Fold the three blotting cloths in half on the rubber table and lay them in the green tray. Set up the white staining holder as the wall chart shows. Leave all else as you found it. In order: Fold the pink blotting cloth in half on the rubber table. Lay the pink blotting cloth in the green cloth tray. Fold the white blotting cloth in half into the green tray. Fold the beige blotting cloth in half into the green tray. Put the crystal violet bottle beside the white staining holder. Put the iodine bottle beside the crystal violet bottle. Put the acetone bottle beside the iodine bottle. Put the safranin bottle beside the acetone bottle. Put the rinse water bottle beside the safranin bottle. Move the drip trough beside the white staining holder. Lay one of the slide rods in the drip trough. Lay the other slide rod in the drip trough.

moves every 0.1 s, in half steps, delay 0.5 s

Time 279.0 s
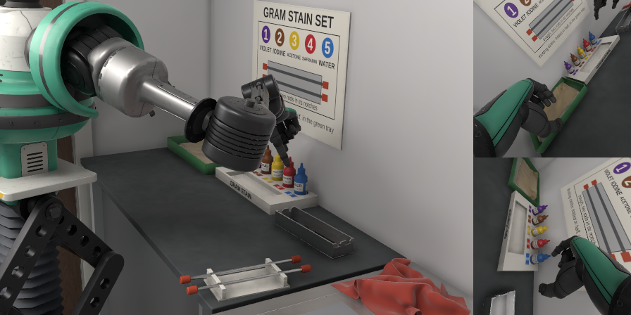C518 R529610585539592509503489599046t515506625i516589626m506543582r490540568l479538560e501565474 L446603674525597500403525498034t515477624i521428625m504428625r487428622l473426609e345595635

Rr500509498l501509496
hold
R501502496500504502500t500501501i500501500m500499500r500502500l500501499
R507504481503516508500
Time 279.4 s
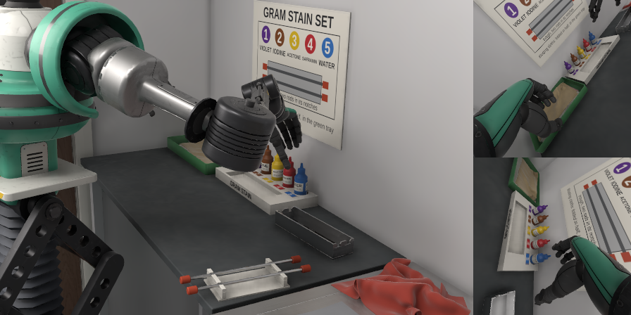C518 R529610585539592509503489599096t515489623i521602626m504602625r487595623l472589609e501565474 L446603674525597500403525498034t515477624i521428625m504428625r487428622l473426609e345595635

R511506466504528512500t500502501i500499501m500498500r500498500
R512508460504532514500
R514510460504532516500t500502501i500498501m500498500r500498500l499502499
R515510461504532516500t500501500
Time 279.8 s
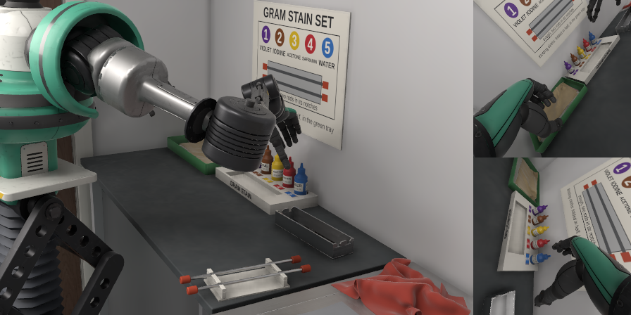C518 R529610585539592509503489599096t515488623i521604625m504606626r488607622l472603603e501565473 L446603674525597500403525498034t515477624i521428625m504428625r487428622l473426609e345595635

R517510461504534516500t500502501i500499500m500497500r500497500l500501500
R514510460504534516500t500505501m500499500
R514508460504532514500t500501500r499500500l500499500
R514508460504532514500t500501500i500499500m500499500r500499500
